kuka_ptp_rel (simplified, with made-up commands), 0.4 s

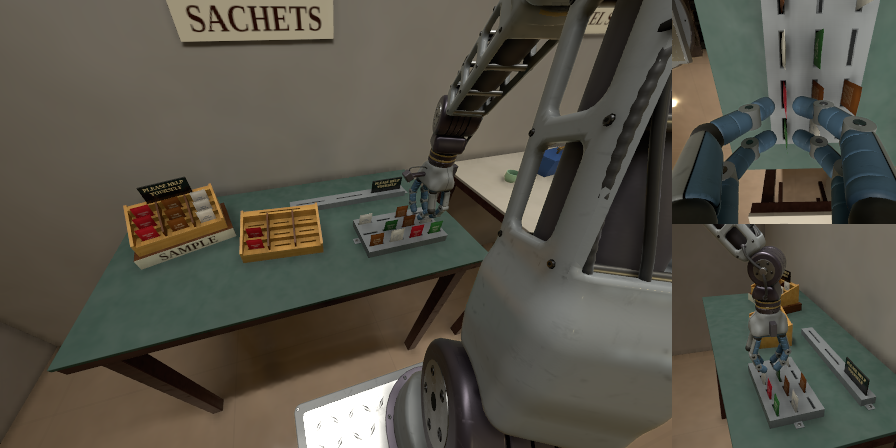R joints 26 18 118 1 44 -26, 711 -202 127, 0 1 -100, 100 -1 0, 16, tips 18 -16 146, 18 16 146, -18 16 147, -18 -16 147. Torso joints 370. Camera 306 167 528, 71 -20 -68, -27 -96 0

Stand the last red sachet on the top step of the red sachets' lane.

PTP_REL {A1 0.30, A2 4.69, A3 2.16, A4 0.03, A5 -6.89, A6 -0.31}
